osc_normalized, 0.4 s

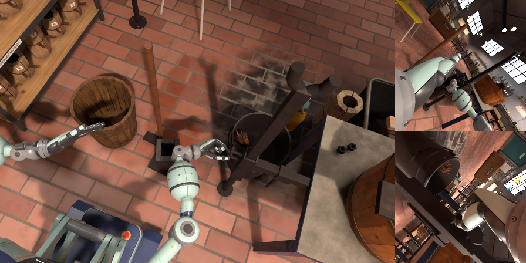R 719 -415 572, -3 -100 -3, 97 -2 -26, 5, tips 14 34 124, 17 63 124, 7 45 63, -10 43 56. L 469 46 801, -10 -100 0, -99 10 3, 28, tips 55 -104 75, 26 -140 101, 5 -154 102, -18 -145 97. Camera 291 -354 1719, 39 8 -92, 36 -93 7

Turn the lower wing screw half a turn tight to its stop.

[-0.003, 0.000, 0.006, 0.052, -0.424, -0.021, 1.00, 0.000, 0.000, 0.000, 0.000, 0.000, 0.000, 0.000, 0.000, 0.000, 0.000, 0.000, 0.000, 0.000, 0.000, 0.000, 0.000, 0.000, 0.000, 0.40, 0.000, 0.000, 0.000, 0.000, 0.000, 0.000, 0.000, 0.000, 0.000, 0.000, 0.000, 0.000]
